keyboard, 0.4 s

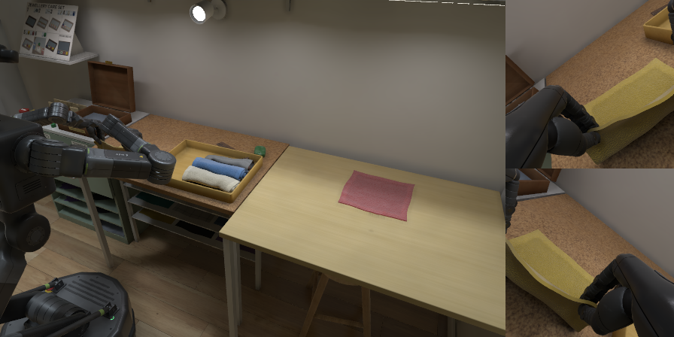R -546 751 1348, -8 98 16, 27 -13 95, 0, tips 15 33 123, 19 47 124, 5 46 125, -13 47 122, -27 49 109. L -706 752 1426, 18 98 5, -52 13 -84, 0, tips 15 -39 125, 20 -52 126, 4 -51 125, -13 -47 122, -28 -49 110. Base. Camera 1602, 0 54 84, 100 1 0

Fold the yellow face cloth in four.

R> d14 f1 w27 k9 e1 j5 L> d15 f1 w27 k9 q1 j4
